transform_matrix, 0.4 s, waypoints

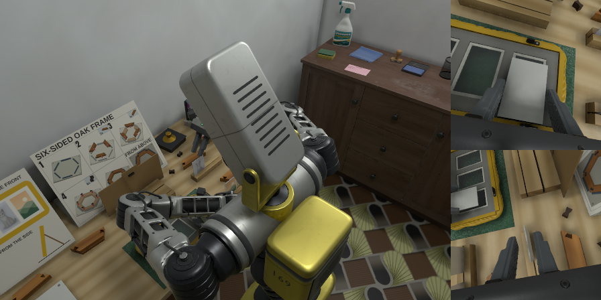R 533 -211 126, -5 60 -80, 100 3 -4, 24. L 349 -54 50, 66 4 -75, 6 -100 0, 59. Base. Camera -233 399 1014, 52 -52 -67, -72 -69 -3
right matrix: 0.001 0.999 -0.053 0.533 0.800 0.031 0.599 -0.211 0.599 -0.044 -0.799 0.126; gripper: 0.024
left matrix: 0.745 0.063 0.664 0.349 0.047 -0.998 0.041 -0.054 0.666 0.000 -0.746 0.050; gripper: 0.059
base: 0.000 0.000 0.000

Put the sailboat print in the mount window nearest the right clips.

right matrix: 0.002 0.999 -0.051 0.533 0.802 0.029 0.597 -0.211 0.598 -0.042 -0.800 0.126
left matrix: 0.759 0.061 0.648 0.354 0.038 -0.998 0.050 -0.054 0.650 -0.013 -0.760 0.048; gripper: 0.055
